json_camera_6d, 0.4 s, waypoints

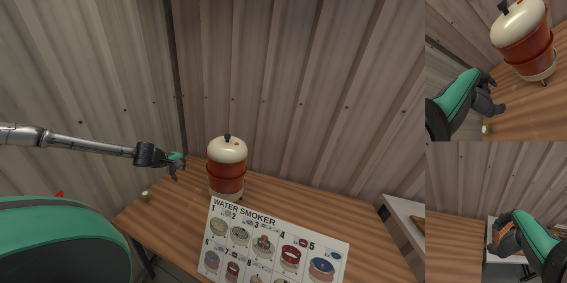R 636 186 239, -8 60 80, 66 -57 49, 40, tips 15 19 124, 23 74 126, 6 74 125, -10 40 66, -21 39 59. L -140 135 607, 7 80 60, -34 58 -74, 30, tips 15 -15 124, 15 -78 125, 6 -44 74, -10 -40 66, -22 -39 60. Base. Head 32 26. Camera 691, -2 -89 -46
{"right": {"position": [0.636, 0.186, 0.239], "rotation": [-0.748, -0.565, 0.349, 0.660, -0.571, 0.488], "gripper": 0.040, "thumb": [0.015, 0.019, 0.124], "index": [0.023, 0.074, 0.126], "middle": [0.006, 0.074, 0.125], "ring": [-0.010, 0.040, 0.066], "little": [-0.021, 0.039, 0.059]}, "left": {"position": [-0.140, 0.135, 0.607], "rotation": [0.939, 0.152, -0.308, -0.336, 0.585, -0.738], "gripper": 0.030, "thumb": [0.015, -0.015, 0.124], "index": [0.015, -0.078, 0.125], "middle": [0.006, -0.044, 0.074], "ring": [-0.010, -0.040, 0.066], "little": [-0.022, -0.039, 0.060]}, "base": [0.000, 0.000, 0.000], "head": [0.555, 0.449]}

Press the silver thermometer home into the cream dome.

{"right": {"position": [0.636, 0.186, 0.239], "rotation": [-0.748, -0.564, 0.350, 0.659, -0.572, 0.488], "gripper": 0.040, "thumb": [0.015, 0.018, 0.124], "index": [0.023, 0.074, 0.126], "middle": [0.006, 0.074, 0.125], "ring": [-0.010, 0.040, 0.066], "little": [-0.021, 0.039, 0.059]}, "left": {"position": [-0.265, 0.185, 0.698], "rotation": [0.992, 0.107, -0.063, -0.111, 0.530, -0.841], "gripper": 0.030, "thumb": [0.015, -0.015, 0.124], "index": [0.015, -0.078, 0.126], "middle": [0.006, -0.044, 0.074], "ring": [-0.010, -0.040, 0.066], "little": [-0.021, -0.039, 0.060]}, "base": [0.000, 0.000, 0.000], "head": [0.554, 0.450]}
